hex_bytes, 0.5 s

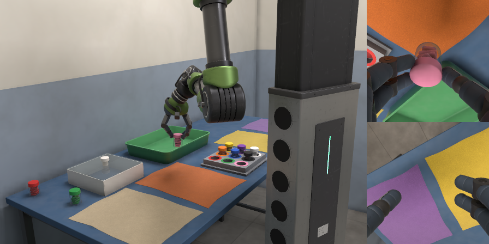R 540 326 1669, -1 100 0, -85 -1 -52, 60, tips 0 -39 145, 12 38 146, -12 38 146. L -36 395 1309, 0 98 21, -100 -1 4, 28, tips 0 22 145, 12 -22 146, -12 -23 147. Base. Camera 555, -1 26 97, 100 3 0

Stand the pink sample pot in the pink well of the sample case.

80080080080080080085F8008008008008008008008008007842FD8078B2812B36E58800800800800800800800800800800800800
